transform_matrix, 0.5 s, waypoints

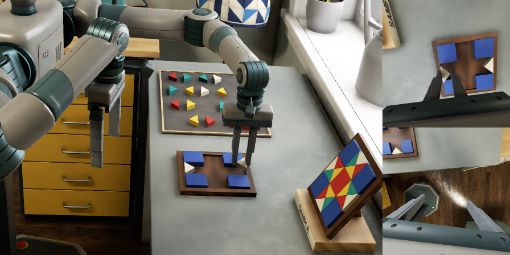R 381 -352 227, 0 0 -100, 0 -100 0, 128. L 679 -37 51, 0 0 -100, -97 -22 0, 27. Camera 706 -1547 967, -10 87 -48, 98 16 8
right matrix: 1.000 -0.001 -0.003 0.381 -0.001 -1.000 0.000 -0.352 -0.003 0.000 -1.000 0.227; gripper: 0.128
left matrix: 0.224 -0.975 -0.001 0.679 -0.975 -0.224 0.003 -0.037 -0.004 0.000 -1.000 0.051; gripper: 0.027

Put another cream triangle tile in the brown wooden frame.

right matrix: 1.000 -0.001 -0.002 0.381 -0.001 -1.000 0.000 -0.352 -0.002 0.000 -1.000 0.227
left matrix: 0.224 -0.975 0.000 0.680 -0.975 -0.224 0.006 -0.037 -0.006 -0.001 -1.000 0.032; gripper: 0.022
